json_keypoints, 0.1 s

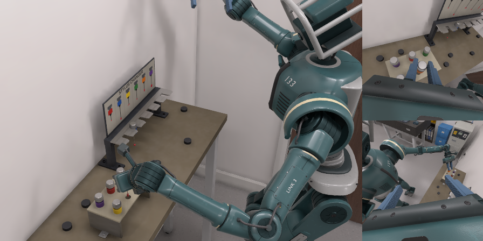R 377 -80 531, -21 77 -61, 89 41 21, 110. L 569 329 162, 49 -60 -63, -77 -64 1, 24. Base. Camera 285 1154 982, 12 -80 -59, -99 -15 1
{"right": {"points": [402.6, -172.5, 604.1, 319.8, -106.9, 517.7, 435.2, -53.8, 545.1]}, "left": {"points": [509.4, 400.8, 237.8, 551.6, 314.8, 162.2, 585.5, 343.0, 162.0]}, "base": [0.0, 0.0, 0.000]}

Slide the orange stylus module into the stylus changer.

{"right": {"points": [402.6, -172.4, 604.2, 319.7, -106.9, 517.8, 435.2, -53.7, 545.3]}, "left": {"points": [508.7, 392.6, 272.9, 560.1, 314.3, 197.2, 575.5, 327.1, 197.0]}}
